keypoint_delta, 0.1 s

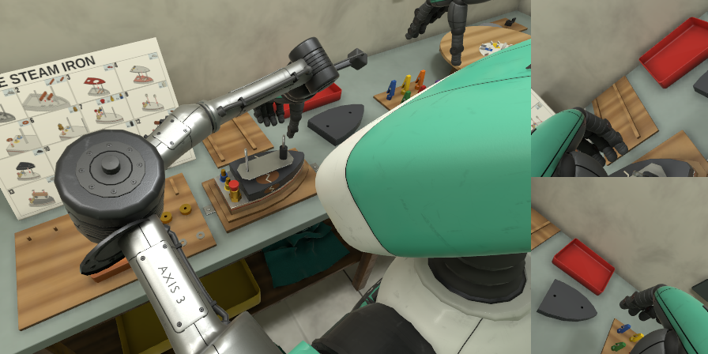R 320 352 651, 0 100 0, -45 0 89, 96, tips 15 -12 123, 21 106 124, 4 106 125, -13 107 122, -28 104 102. L 30 479 571, 0 100 0, 46 0 -89, 33, tips 15 -23 125, 21 -71 126, 4 -71 125, -13 -71 121, -27 -73 109. Base. Camera 655, -1 75 67, 100 2 0

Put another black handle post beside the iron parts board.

R499500500 L501509500500501500501500500t500500500i500500500r500500500l500500500 B500500500
